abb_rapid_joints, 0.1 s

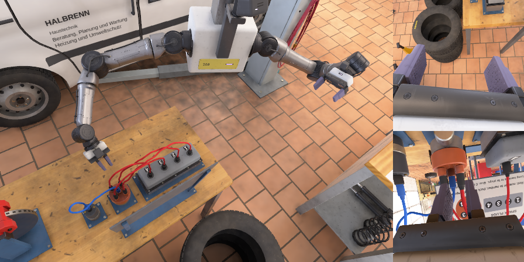R joints 44 79 -61 77 134 -42 -68, 533 -562 174, 60 47 -65, -60 80 2, 23. L joints 18 65 29 117 114 -91 140, 387 412 476, 45 -71 -55, -89 -36 -27, 94. Torso joints 359. Camera 1041 -337 1263, -52 16 -84, 12 99 11
T_ROB_R: MoveAbsJ [44.1,78.6,-60.8,77.1,133.9,-42.4,-67.8], vmax, fine, tool0;
T_ROB_R: g_MoveTo 23.0;
T_ROB_L: MoveAbsJ [17.5,64.8,28.7,116.8,114.3,-91.0,140.0], vmax, fine, tool0;
T_ROB_L: g_MoveTo 94.0;
Set_torso [359.2];

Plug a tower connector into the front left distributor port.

T_ROB_R: MoveAbsJ [40.5,84.6,-59.1,79.2,140.4,-44.1,-72.7], vmax, fine, tool0;
T_ROB_L: MoveAbsJ [17.6,64.9,28.5,116.7,114.3,-91.0,139.9], vmax, fine, tool0;
